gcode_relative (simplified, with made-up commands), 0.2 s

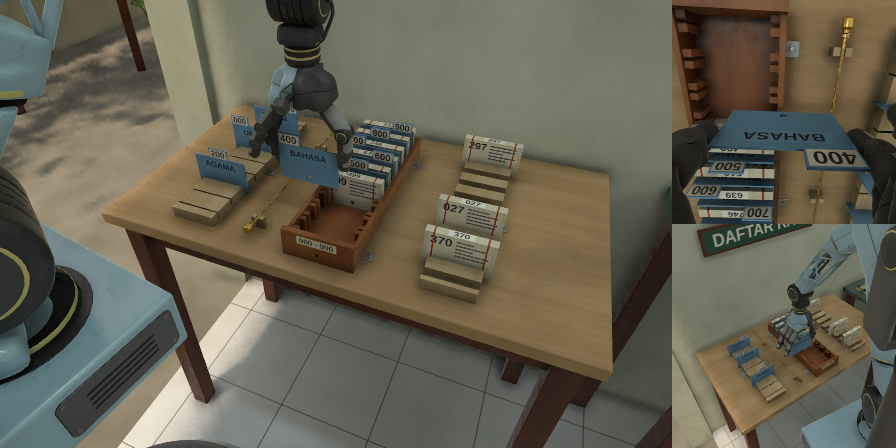R 598 -5 150, 0 1 -100, -13 99 1, 121, tips 0 -74 176, 30 100 173, 0 71 179, -30 102 173. Base. Camera -18 -456 613, 65 41 -64, 52 -85 -2

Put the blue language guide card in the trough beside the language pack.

G91 G1 X21.7 Y-35.9 Z-4.2 A0.0 B0.0 C0.0 S106.2
